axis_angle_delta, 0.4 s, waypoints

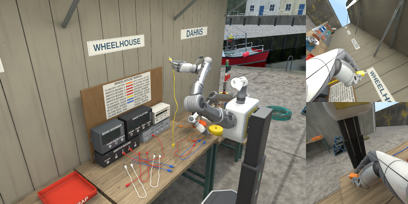R 362 -158 37, -49 -56 -67, -75 66 0, 3, tips 16 36 134, 18 62 135, 7 49 67, -11 47 59. L 438 375 849, 98 1 21, 1 -100 0, 1, tips 17 -38 133, 18 -63 135, 7 -48 67, -11 -46 60. Base. Camera -483 1583 1168, 63 -68 -38, -74 -67 -3

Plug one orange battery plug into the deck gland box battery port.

right position: 0.0 0.0 0.0; gripper: 0.0; thumb: 0.1 1.8 -0.6; index: 0.3 -1.7 -0.7; middle: 0.0 0.0 0.1; ring: 0.0 -0.1 0.1
left position: -0.1 2.5 0.0; rotation: -0.75 -0.60 -0.28 0.1; gripper: 0.0; thumb: 0.0 -3.7 -1.9; index: 0.7 3.7 -2.2; ring: 0.0 0.1 0.0
base: 0.0 0.0 0.0
